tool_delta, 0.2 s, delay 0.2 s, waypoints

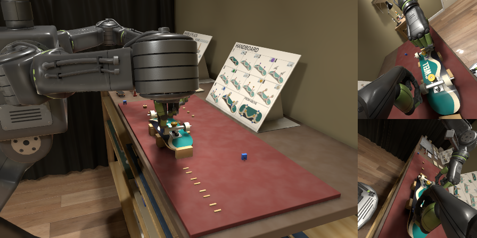R -54 341 810, -1 100 0, -15 0 99, 0, tips 17 40 107, 19 52 108, 6 43 74, -10 40 66, -22 39 60. L -18 342 981, -1 100 0, -54 0 84, 0, tips 17 -39 106, 19 -51 108, 7 -43 68, -10 -41 61, -21 -40 55. Base. Camera 425, 0 36 93, 100 1 0

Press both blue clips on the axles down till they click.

R501500509500500506501t501504497i501495496m500500495r500501495l501500496 L500500502t501495498i501504498m500499499r500500499l500500500 B500500500
